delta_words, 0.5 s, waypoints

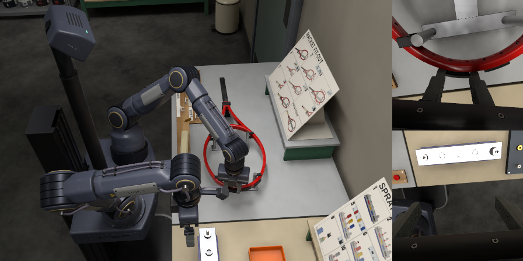R -43 886 512, 0 100 0, 5 0 -100, 110. L 105 1152 804, 0 100 -1, 98 0 -19, 35. Base. Camera 1231, -2 72 70, 100 3 0

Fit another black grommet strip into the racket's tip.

R right 0 tipaway 0 L near 2 cw 1 open 15 B500500500
